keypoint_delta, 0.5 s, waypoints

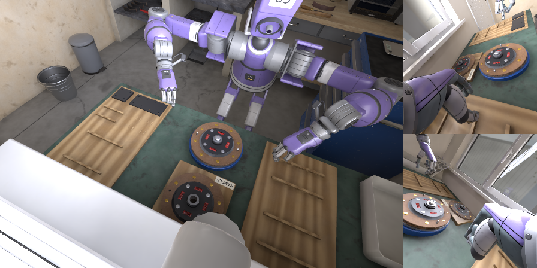R -76 587 575, 7 93 -35, 18 -36 -92, 0, tips 21 44 80, 18 46 124, 6 44 74, -10 40 66. L 344 597 363, 0 100 0, 93 0 36, 43, tips 14 -18 124, 23 -75 126, 6 -76 126, -10 -40 66. Base. Camera 730, 6 80 59, 100 -7 0

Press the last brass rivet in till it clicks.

R500500500486529573514472427t495446543i503559501m498554551r497544556 L500500500504500502496500499t500500500i500499500r500500500 B500500500
